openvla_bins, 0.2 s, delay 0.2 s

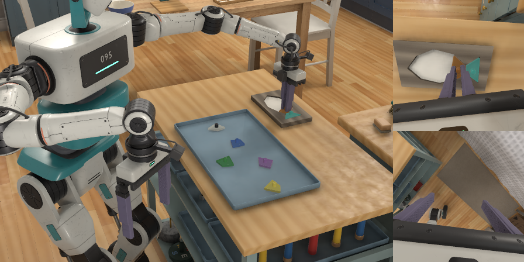R -113 192 1247, 1 86 52, -54 44 -72, 128. L 343 -92 2077, 1 85 52, 55 43 -71, 12. Base. Camera 1032, -1 -86 -52

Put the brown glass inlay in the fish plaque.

128 128 128 128 128 128 255 128 128 128 128 128 128 48 128 128 128
